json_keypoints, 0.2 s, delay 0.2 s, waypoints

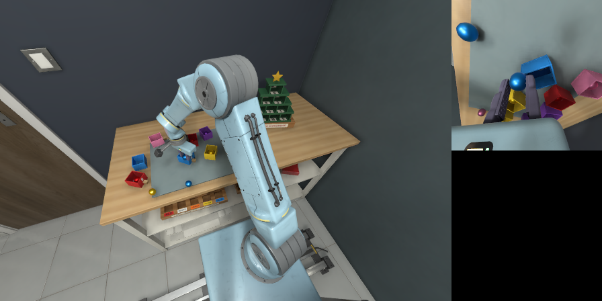R 504 200 90, 0 0 -100, 77 64 0, 27. Base. Camera 14 159 626, 63 -21 -75, -32 -95 0
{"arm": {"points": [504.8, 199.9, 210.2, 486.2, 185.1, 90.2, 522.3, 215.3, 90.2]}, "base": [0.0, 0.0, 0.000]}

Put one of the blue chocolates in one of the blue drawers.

{"arm": {"points": [539.6, 199.4, 212.9, 525.0, 183.4, 92.9, 554.0, 215.5, 92.9]}}
